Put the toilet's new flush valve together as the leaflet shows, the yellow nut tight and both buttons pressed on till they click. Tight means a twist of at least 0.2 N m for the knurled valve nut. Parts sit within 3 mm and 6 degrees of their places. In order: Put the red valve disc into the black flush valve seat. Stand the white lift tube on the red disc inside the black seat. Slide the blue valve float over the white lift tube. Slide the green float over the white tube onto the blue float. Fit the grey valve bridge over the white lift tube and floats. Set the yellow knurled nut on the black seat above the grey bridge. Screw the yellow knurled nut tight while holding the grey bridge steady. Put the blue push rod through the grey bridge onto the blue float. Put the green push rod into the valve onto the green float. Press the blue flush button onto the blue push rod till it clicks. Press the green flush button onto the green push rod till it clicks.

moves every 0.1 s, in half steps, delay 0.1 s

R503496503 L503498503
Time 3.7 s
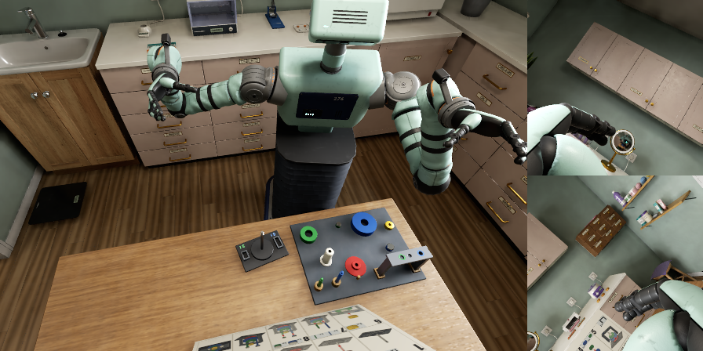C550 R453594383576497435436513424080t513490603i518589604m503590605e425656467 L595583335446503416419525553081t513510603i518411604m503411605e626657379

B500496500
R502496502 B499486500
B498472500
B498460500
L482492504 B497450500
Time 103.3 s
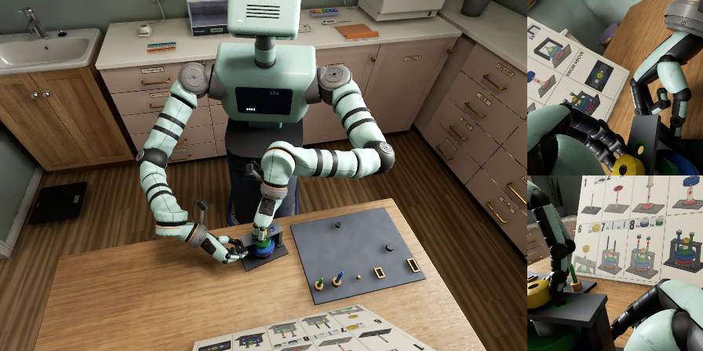C550 R489678334575557533540500408004t513527604i513551605m505538553e412666405 L502664340501600500538499592019t512478604i521446606m505447605e580637382

L500500502498606502500t502489497i498509497m500505498
L500498502500606502500i498510497m500506498
L500498502500606500500e457514491
L498498502500606500500
L500498502500606500500
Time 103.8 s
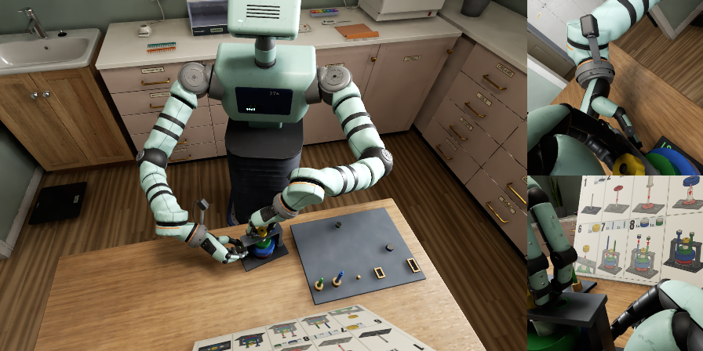C550 R489678334575557533540500408004t513527604i513551605m505538553e412666405 L502664340500600500600500506019t512477604i521445606m505447605e576643382

L500500502500604500500
L500498502500604500500
L502498502500606500500m500505498
L503498503500578498500t501495499i499505499m500502499
L501498504498536498500t499500500i500499500m500499500
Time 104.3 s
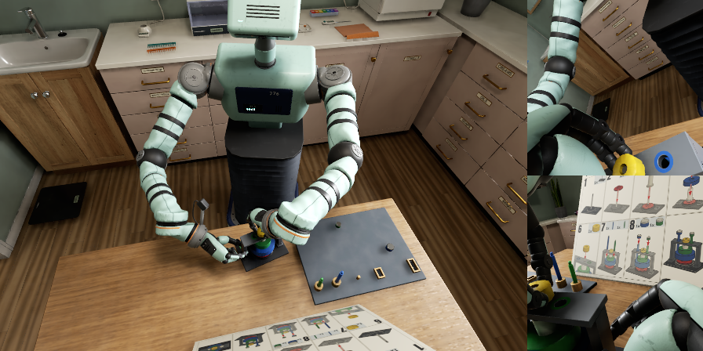C550 R489678334575557533540500408004t513527604i513551605m505538553e412666405 L501664340499600501559501420019t513478604i521446606m505447605e549630380

L503498503500484498500t500501500
L505498503500434498500t500501500i500498500m500498500
L504498501500404498500t500501500i500497500m500497500
L504498499500394500500t501502500i500496500m500496500
L502498500500392502500t501505500i500493500m500493500
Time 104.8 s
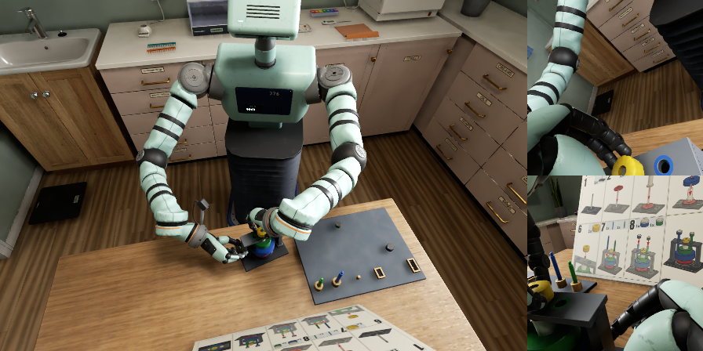C550 R489678334575557533540500408004t513527604i513551605m505538553e412666405 L501664340501600500583499444024t512480604i521444606m505444605e563637379

L500500500500392502500t501504500i499495499m500495500e578534519
L500500500500392502500t500501500
Rt501532482i506468481 L500498500498392502500
L500496502498394502500e528484504
L500498502500396502500
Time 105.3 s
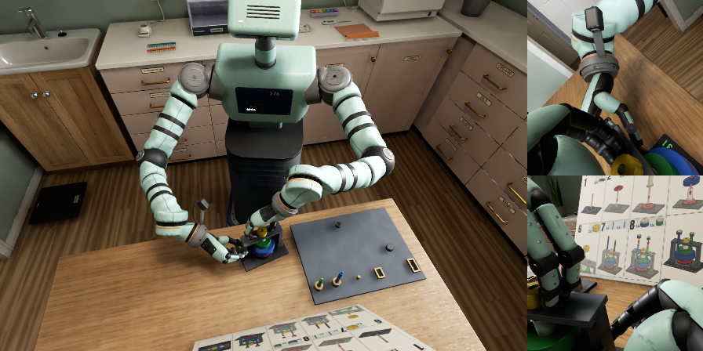C550 R489678334575557533540500408004t513527604i513551605m505538553e412666405 L502664340501600500590499544033t513483604i520438605m505438605e583642383

L498498502500394502500t500494500i500505500m500505500
L498496500500394500500
L500496500498418500500m500505500
L500498500498458500500t500496500i500505500m500506500
Lt500501500m500506500
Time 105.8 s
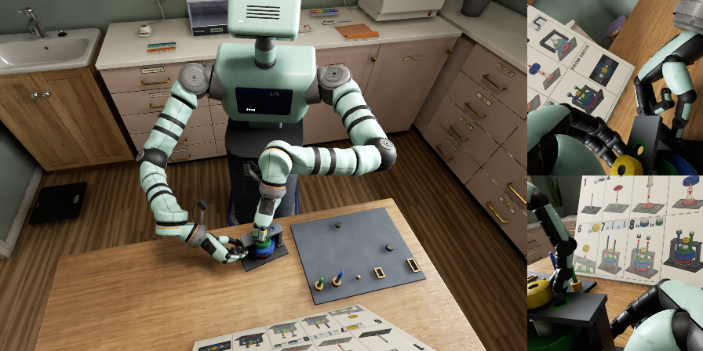C550 R489678334575557533539500408004t513528603i514551605m505538553e412666405 L502664340500600500514500599023t512479605i520442605m505443606e577632380

Li500505500m500506500
L498498502502528500500t501496499i500501500m500501499
L498498502502572500500t501490498i500502499m500502498
L500500502500598500500t502486496i499504498m500505497
L500500502498604502500t501487497i499505498m500506497
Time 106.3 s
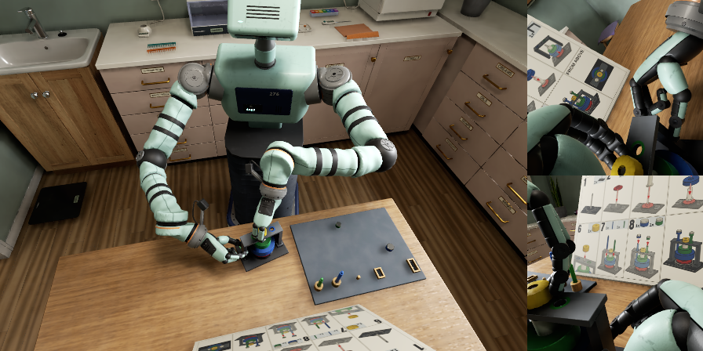C550 R489678334575557533539500408004t513527603i514551605m505538553e412666405 L501664340500600501537499593020t512478604i520445606m505445606e581635381

L500498500500604502500m500507497e504540509
L500498500500604500500
L498498500498606500500i499506499
L498498500498606500500
L498498502500606500500
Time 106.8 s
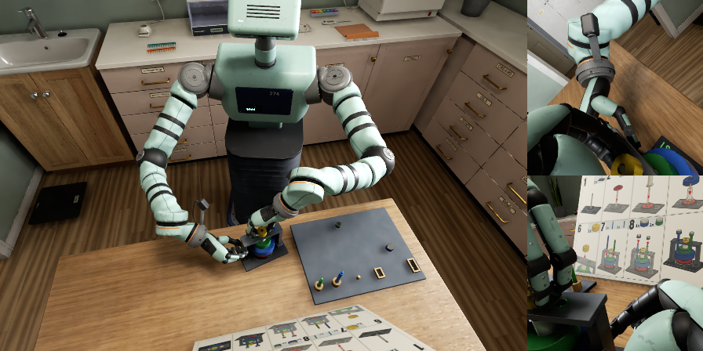C550 R489678334575557532539500408004t513527603i514551605m505538553e412666405 L502664340500600500598500518019t513476604i520445605m505446605e580643383

L498498502500606500500
L498498502500606500500
L498498502498606498500
L500498502498582498500t500494498i500503499m500503499
L500496502498542498500t499500500i500499500m500499500
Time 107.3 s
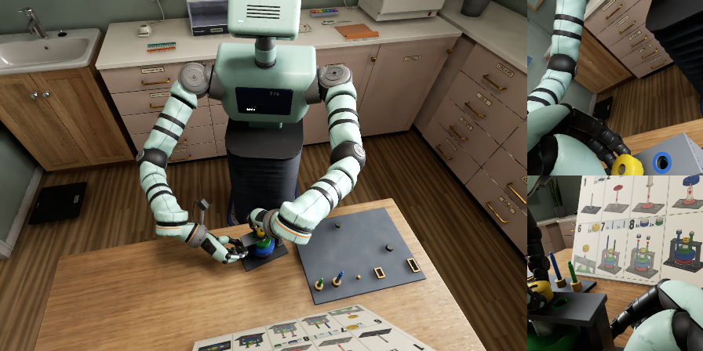C550 R489678334575557533539500408004t513527603i514551605m505538553e412666405 L501664340498600501561502421019t514477604i520445605m505446605e550630380

Rt502532483 L501498504497490497500t499501500
L503498503499436494500t499501500i500498500m500498500
L506498501499404496500t499501500i500498500m500497500
L504500499500394500500t501501500i500497500m500496500
L502498500500392502500t501504500i500495500m500494500
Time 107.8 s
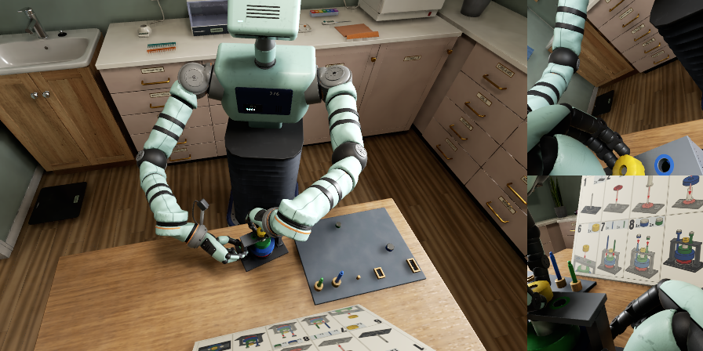C550 R489678334575557533539500408004t514527603i514551605m505538553e412666405 L501664340501600500588499453024t512480605i520442605m505443605e569639380

L502498500500392500500i500496500e578528517
L502500502500392500500
L502500502500394502500t500501500
L502498500498396502500
L500498500500396500500e499474496
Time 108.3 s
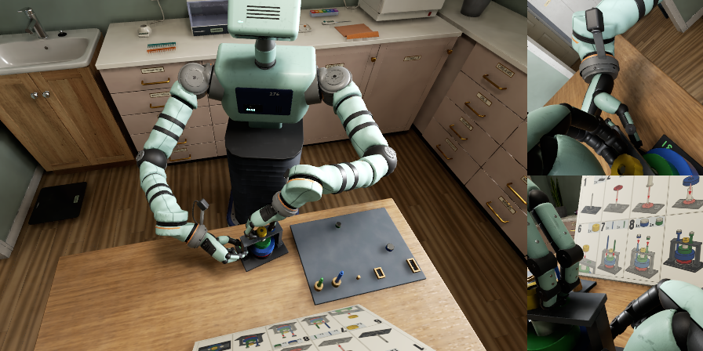C550 R489678334575557533540500408004t514527603i514551605m505538553e412666405 L502664340500600501590499543033t513483605i520438605m505438605e584640383

L498498502500394500500t500494500i500505500m500505500
L498498502500394500500
L500496500500416500500t500494500i500505500m500505500
L500496500500456498500t500495500i500505500m500505500
Lt500500499i500505500m500505500
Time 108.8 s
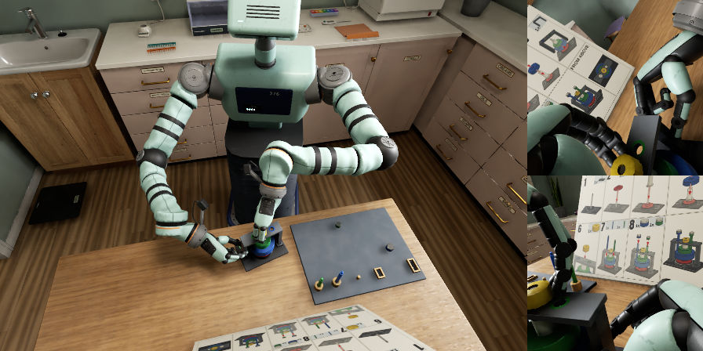C550 R488678334575557533540500408004t514528603i514551605m505538553e412666405 L501664340499600500514500599023t512479605i520443605m505443605e577630380

L502498500500502498500i500505500m500505500
Lt501494499i499502499m500501499
L500498502500502500500t501488498i499503499m500502499
L500498502t501484496i499504498m500504497
Lt501486496i499505498
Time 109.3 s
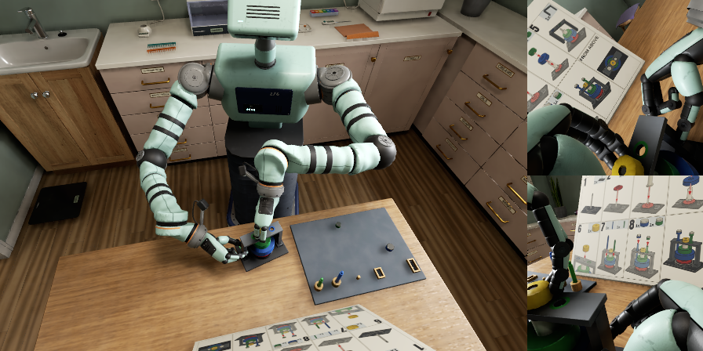C550 R488678334575557533540500408004t514528603i514551605m505538553e412666405 L501664340500600500514500599020t512478605i520445606m505445605e578630380

Li499507498m500506498
L500498500500524500500
L500498500500568500500t501491498i499505499m500504499
L500498500500596500500
L500498500500604500500t501489498
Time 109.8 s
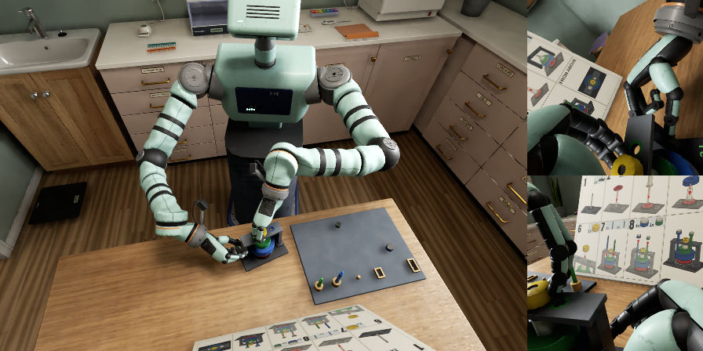C550 R489678334575557532540500408004t514527603i514551605m505538553e412666405 L501664340500600500546500589020t513477604i520445605m505445605e581633381

L500498500500606502500t501488497i500507498m500505498
L500498500500606502500t501487497
L500498500500604500500e459524493
L498498502500604500500i499507498
L498498502500606502500t500488497m499506498
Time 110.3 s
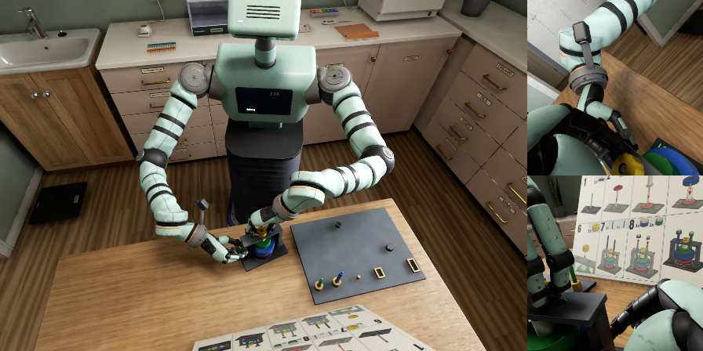C550 R489678334575557532539500408004t514527603i514551605m505538553e412666405 L501664340500600500600500498019t513477605i521445605m506445605e578641382

L498498502500606500500
L498498502500604500500
L500498502500604500500
L501498504498582498500t500494498i499504499m500503499
L501498504497542497500t500501500i500500501m501500500
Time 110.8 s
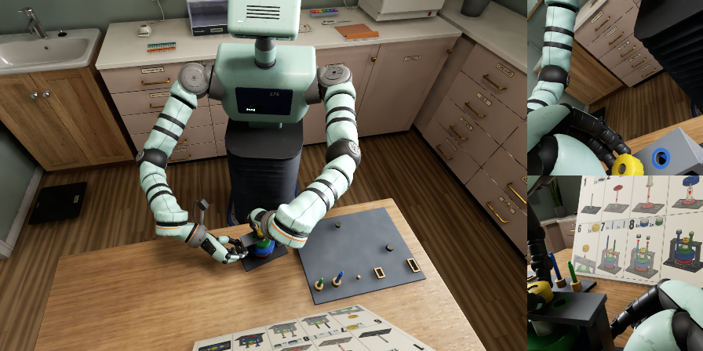C550 R488678334575557533540500408004t514527603i514551605m505538553e412666405 L501664340498600501561502421019t513477605i520445605m505446605e555633379

L502496502499490496500i500499500m500499500
L504498501500436498500t500501500i500498500m500498500
L506500501500406498500t500501500i500497499m500497500
L504498501500396500500t500502500i500497500m500496500
L502498502500394500500t500504500i500495500m500495500
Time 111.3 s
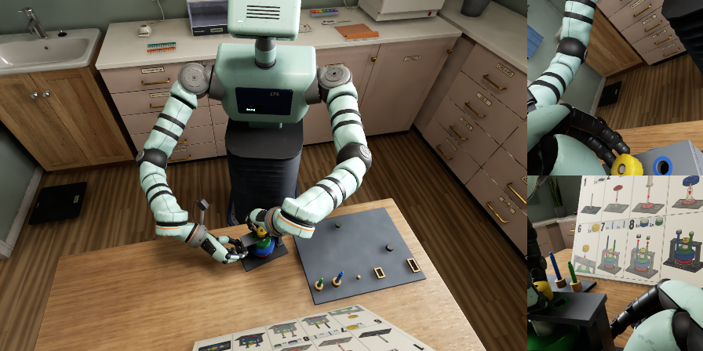C550 R489678334575557532539500408004t514527603i514551605m505538553e412666405 L501664340501600500592499461025t513480605i520442605m505442605e569638380

L502498500500394500500
L500498500498396502500i500498500
L500498502498396502500e550494513
L500498502500396502500
L500498502500396502500
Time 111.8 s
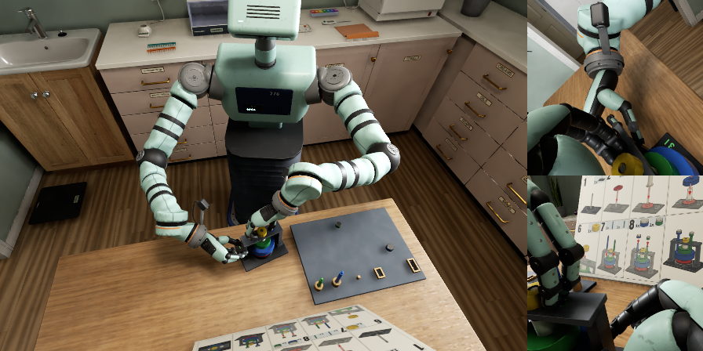C550 R489678334575557532539500408004t514528603i514551605m505538553e412666405 L502665340501600501582499557032t513483605i520438605m505439605e585637383

L500498502498398500500t500494500i500506500m501505500
L500498500500396500500
L498496500498418500500t500494500i500506500m500505500
L500496500498458498500t500495500i500506500m500505500
Lt501500500i499506500m500505500
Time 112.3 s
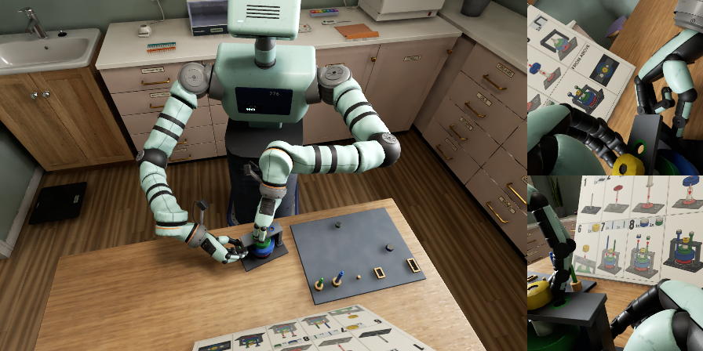C550 R488678334575557533540500408004t514528603i514551605m505538553e412666405 L502664340500600500518500598022t512479605i521444606m505444605e579628381

L500498500500502500500i499501500m500505500
L500498502500528500500t501496499i499503499m500501500
L500498502502568500500t501490498i499505499m500501499
L500498502502594500500t501486497i499508498m500503498e536550514
L500498502500602502500t500487497m500505498
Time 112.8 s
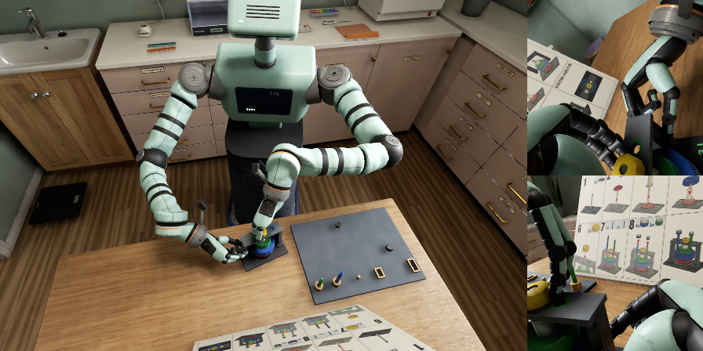C550 R489678334575557532540500408004t514527603i514551605m505538553e412666405 L502664340501600501550499587020t513478605i520445606m505446606e583631382

L500500500498604502500i499509497m500506498
L500498500498602500500t501487496i499510497m499507497
L500498502500602500500
L500498502500604500500
Rt503532484i506468481 L500498502500604500500
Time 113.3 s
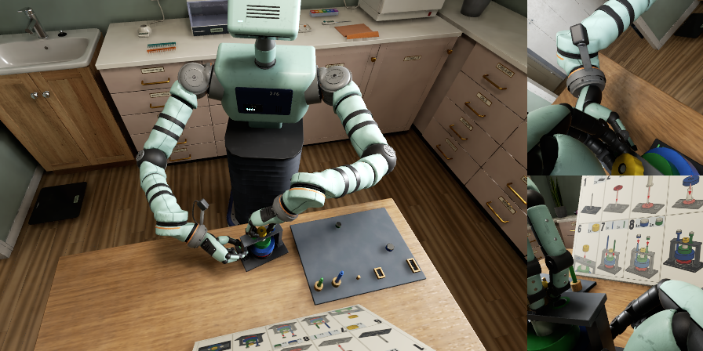C550 R489678334575557532539500408004t514527603i514551605m505538553e412666405 L502665340500600500600500495018t512476604i521445606m505446605e578639381

L500498502500602500500
L500498502500602500500
L500498502500602500500
L501498504498580500500t500493499i499505499m500503499
L503496503498540498500t499500500i500501500m500499500
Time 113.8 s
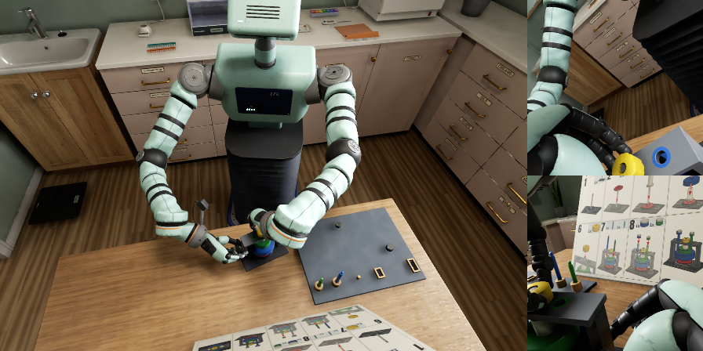C550 R489678334575557533540500408004t514527603i514551605m505538553e412666405 L501665340499600501561502420018t513477605i521445606m504447605e555632379

L505496503499494496500t498500500i500499500
L505498503499448496500t498501499i500499499m500497500
L507498503500422498500t499501499i500498499m500497500
L504498501500414500500t500502500i500497500m500496500
L502498500500412500500t500505500i500493500m500493500
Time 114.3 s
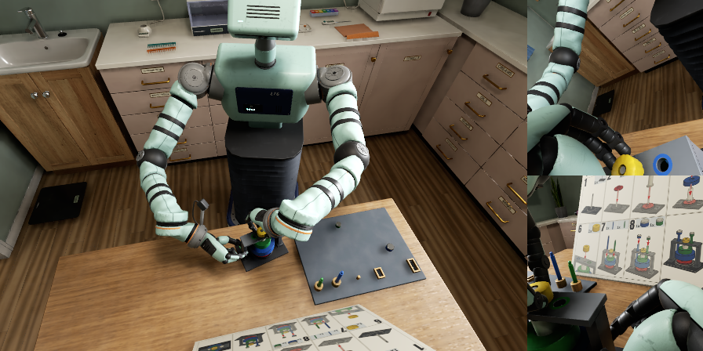C550 R489678334575557533540500408004t514527603i514551605m505538553e412666405 L501664340500600500582500443023t512479604i521443605m504444605e561634379

L502498500500414502500t500504500i499495500m501495500
L502498502500414502500
L502500502500414502500
L500498502498434502500
L498496502498470502500
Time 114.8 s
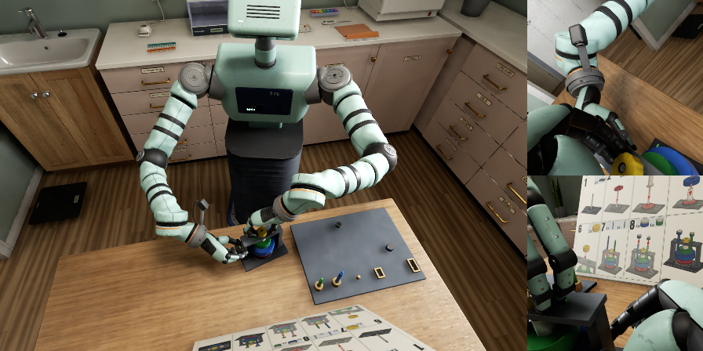C550 R489678334575557533540500408004t514527603i514551605m505538553e412666405 L502664340500600500597500524033t512483604i520438606m505438605e583638383

Li500501500
L500500500
L502498500500500500500t501500500
L500498500
Rt501532483
L500498500
Lt500498500i500504500m500502500
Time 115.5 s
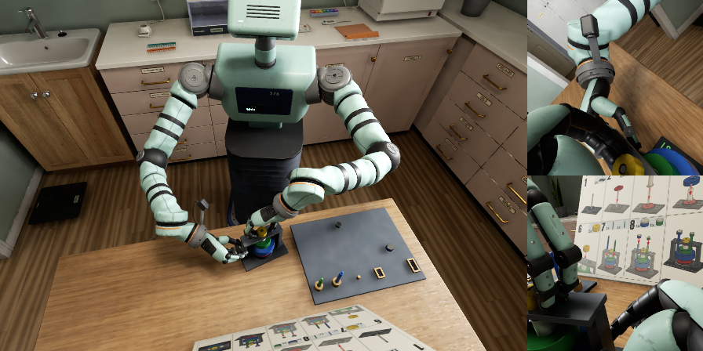C550 R489678334575557533540500408004t514527603i514551605m505538553e412666405 L501664340500600500596500527032t513483604i520438606m505438605e584638383

Lt500496500i500506500m500505500
Lt500496500i500506500
Lt500496500i500506500m500505500
Lt500496500i500502499m500505500
Li500501499m500505500
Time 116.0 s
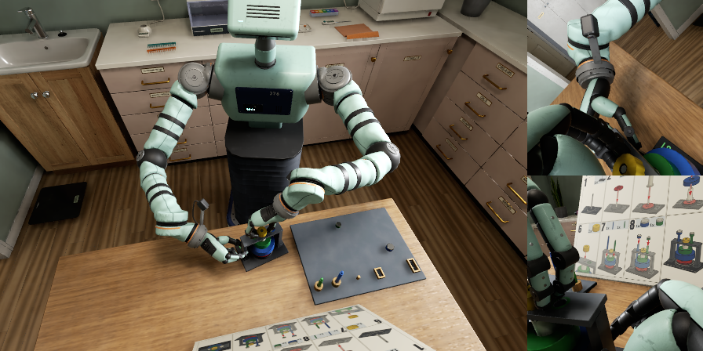C550 R489678334575557533540500408004t514527603i513551605m505538553e412666405 L501664340500600500596500527022t513479604i520444606m505445605e584638383

Lt500501500m500505500
Lt500494499i499505499m500502499
Lt501483495i498511497m500506496
Lt502478493i498512497m500509496
L502498502500504500500m500509496
L500498500500526500500i498512496
L500498500500550500500t501480493i498513496m499510496
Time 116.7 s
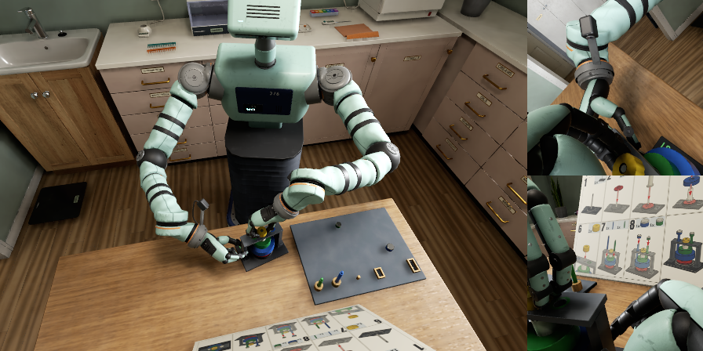C550 R489678334575557533540500408004t514527603i513551605m505538553e412666405 L502664340500600500598500519018t514477604i520445605m505447605e583638382

L500498502500562500500t501478492i498514496m499510496
L499498504500564500500t500475490i498516494m500511495
L499498504500564500500t500473489i498518494m500512495
L501498504500560500500i498519493m500512494
L501498504500538500500t498473488
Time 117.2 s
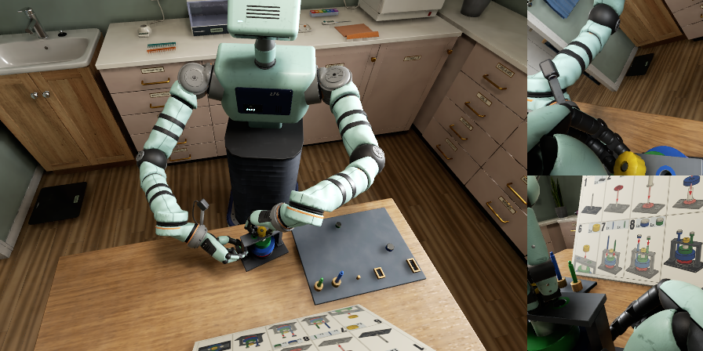C550 R489678334575557533540500408004t514527603i514551605m505538553e412666405 L501665339499600500594501466017t517476604i520444606m504449604e573638380

hold
L503498505500502498500t495473488m501509495
hold
hold
hold
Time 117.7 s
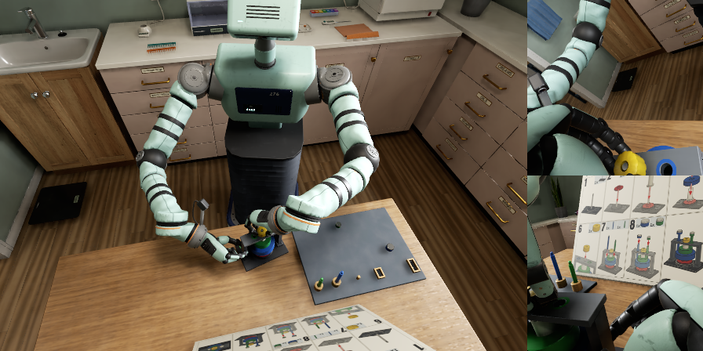C550 R489678334575557533540500408004t514527603i514551605m505538553e412666405 L501665339499600500590501456016t518476604i521444606m504449604e568636379

Lt493473488
hold
hold
hold
hold
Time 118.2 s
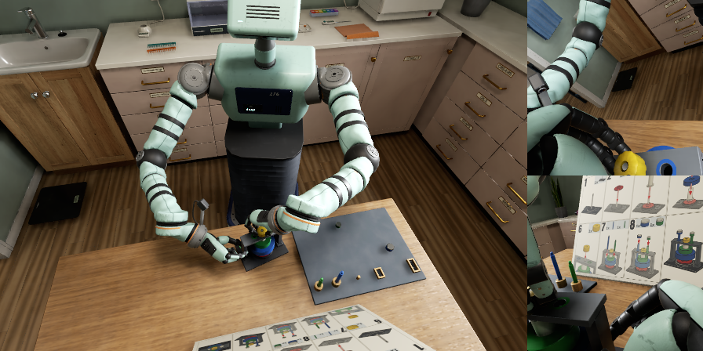C550 R489678334575557533540500408004t514527603i514551605m505538553e412666405 L501665339499600500590501456016t516476604i521444606m504449604e569637380

hold
Lt494474488
hold
hold
L502498502500500500500
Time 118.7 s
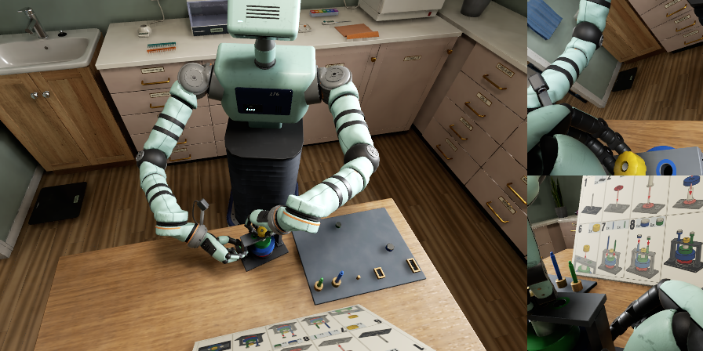C550 R489678334575557533540500408004t514527603i514551605m505538553e412666405 L501665339499600500590501457016t514476604i521444606m504449604e569637380

hold
hold
hold
L500498502500500500500
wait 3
L500498502500500500500
hold
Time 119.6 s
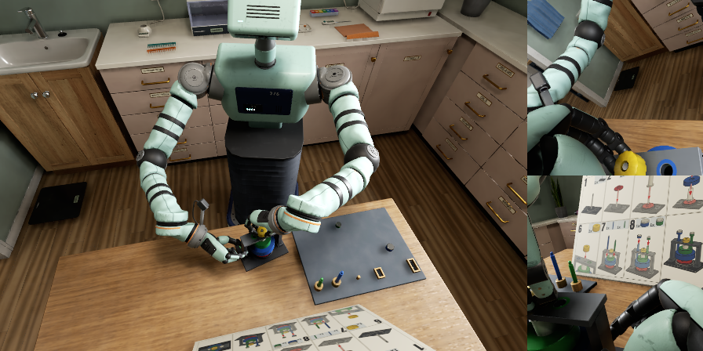C550 R489678334575557533540500408004t514527603i514551605m505538553e412666405 L501665339498600500591501458016t513476604i521445606m505449604e569637380

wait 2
Lt498479492i497515495m500508496
Lt498492498i499506499m500503499
Lt500501500i500499500m500499500
Lt500501500
Lt499501500i500498500m500498500
Lt499502500i500498500m500497500
Lt499504500i500495500m500493500
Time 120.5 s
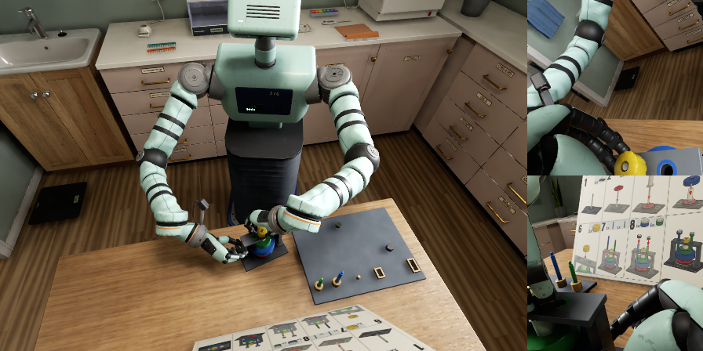C550 R489678334575557533540500408004t514527603i514551605m505538553e412666405 L501665339498600500591501458021t514478604i520442606m504447605e569637380

Lt499506500m501491500
Lt500504500
hold
Li500500499
hold
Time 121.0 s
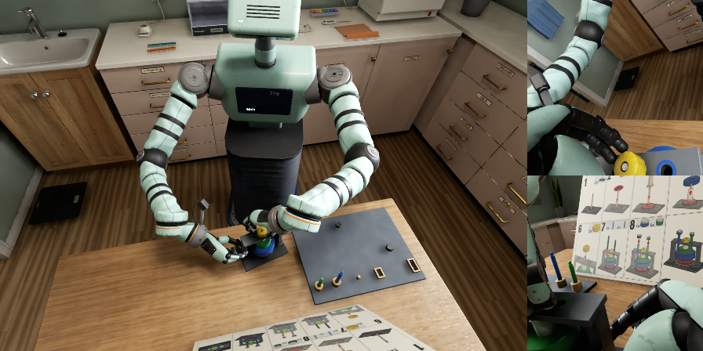C550 R489678334575557533540500408004t514527603i514551605m505538553e412666405 L501665339498600500590501457033t513484604i520438605m505438605e569637380

Lm500500501
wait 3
R500498502 L502478502502504498500
R500490502t500525489i505474487 L505458503502502498500
Rt500509497i501491497 L506462501504492501500
Rt501499500i501500500 L510474500507482505500
Rt502499500i501501500 L512480499510474508500
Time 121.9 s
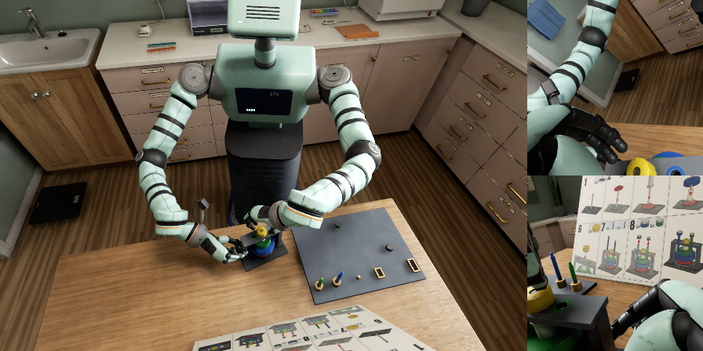C550 R489677334575557533540501408006t512526604i513552605m505538553e412666405 L502658339498600503592503461033t513484604i520438605m505438606e570633379

Rt502499500i501501500 L512484497512468508500
Rt501498500i500501500 L512488497514468507500
Rt501494500i500505500m500500501 L513490495512468509500
R500496502t500491500i499510499m500499504 L513490495512468509500
Ri499508500m500500505 L516490496514468509500
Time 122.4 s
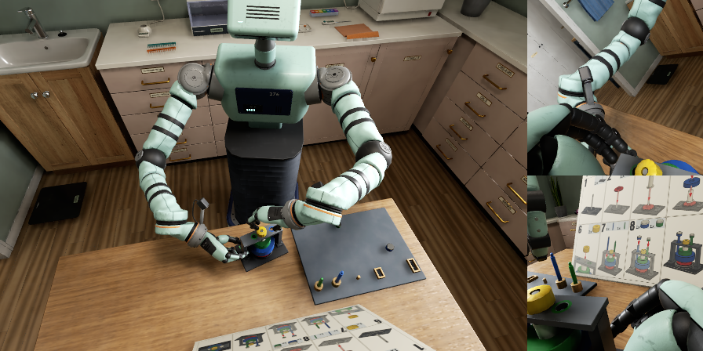C550 R489677334575558533540500408013t514522604i514556605m505538554e412665405 L505655338489599512599513491033t513484604i520438605m505438606e579635381

Rm500500505 L516490496512468509500
R498496502t499499501m500500505 L514490497512468509500
R487488497m500499504 L514490497514468509500
R473478492 L513488495512468509500
R466472493 L513490495512470509500
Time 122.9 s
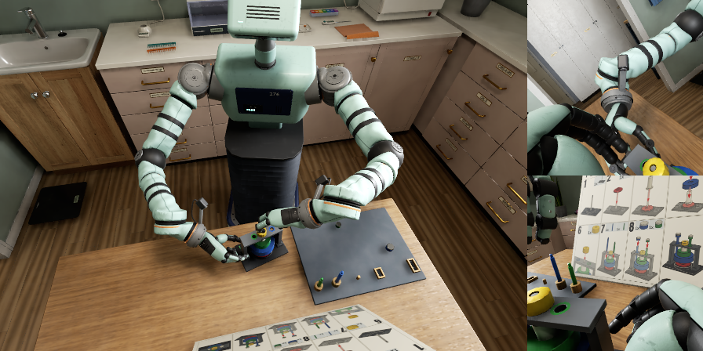C550 R487676333575558533540500408021t513516604i513563605m505537561e411665405 L508652336477595519596520521033t513484604i520438605m505438606e587637383

R465468500m500500501 L514490497514470509500
R460460513498494502500 L514488497512468508500
R453452527495490507500 L514490497512468508500
R448448541496486509500 L514490499512468509500
R446446551496484509500 L514490499512468509500
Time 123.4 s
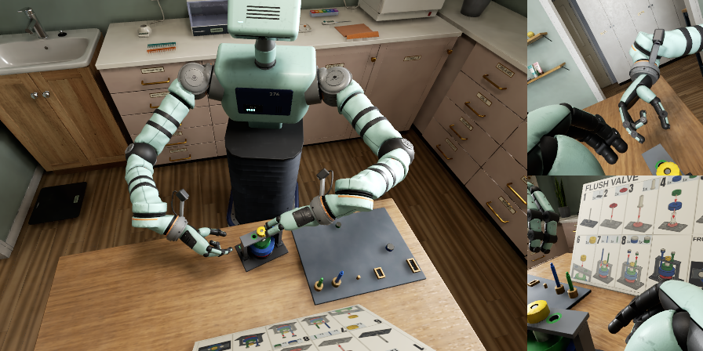C550 R476667335572560534543500410021t513516605i513563605m505536562e404659406 L511650335463590521583522551033t513484604i520438605m505438606e595637387

R446446553496484509500 L514488497514468509500
R451450548495486507500 L514488497514468509500
R465462535497488505500 L514490497512468508500
R478476521499492504500 L514492497512468508500
R490488510500496502500 L514490497512470509500e521482512
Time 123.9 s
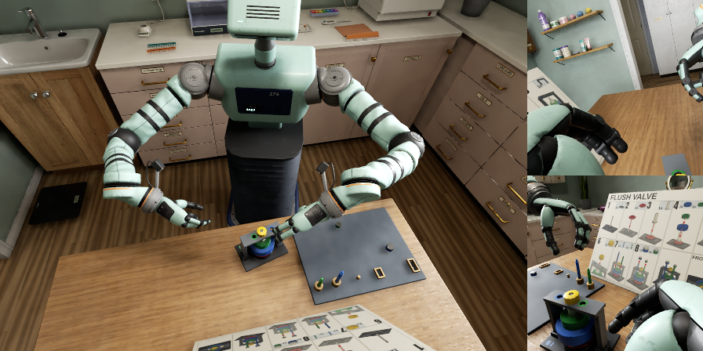C550 R462654348562567540554500416021t513516605i513563605m505536562e392650412 L515647333448583518558519579033t513484604i520438605m505438606e604635392

L514488497512470509500e519480512
L514488497512468509500
L514488499512468508500
L512490499514468507500
L512490499514468509500
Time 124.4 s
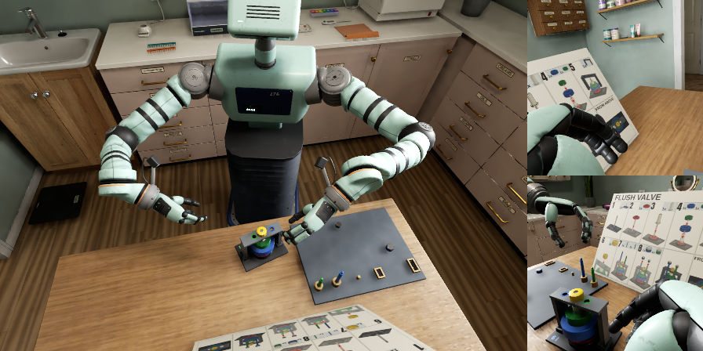C550 R461653348562567541555500417021t513516605i513563605m505536562e392650412 L518645331438577511533513594033t513484604i520438605m505438606e609630395

L512490499512468509500
L512488497512470508500
L510490500510476506500
L508492500507482505500
L504494501505488503500
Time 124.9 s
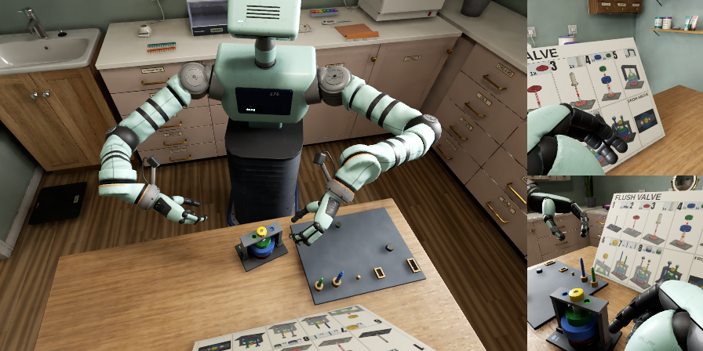C550 R461653348562567541555500417021t513516605i513563605m505536562e392650412 L521642330430571500502502600033t513484604i520438605m505438606e612626397

L500496502502494502500
L500496502502496500500
L502496502502496500500
hold
hold
